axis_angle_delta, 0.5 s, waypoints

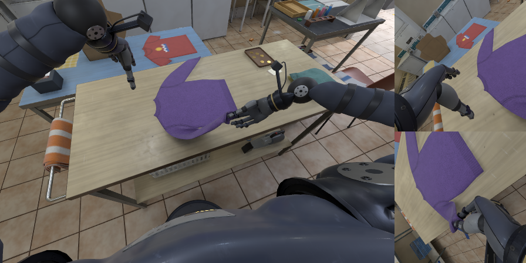R 407 -224 1019, 1 96 -27, 42 -24 -87, 0, tips 16 39 125, 21 51 126, 9 52 127, -12 47 122, -28 49 109. L 569 80 1144, 0 0 -100, -100 0 0, 96, tips 15 12 123, 21 -106 124, 4 -106 125, -13 -107 122, -28 -104 102. Base. Head -15 58. Camera 116 -18 1448, 51 -14 -85, -26 -97 0

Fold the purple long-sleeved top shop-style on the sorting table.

right position: 3.2 -0.6 1.2; rotation: 0.08 0.98 -0.16 6.7; thumb: 0.4 4.0 -2.2; index: -0.2 -2.4 -1.2; middle: -0.4 -1.4 -0.8; little: 0.0 0.0 0.0
left position: 0.0 0.0 0.0
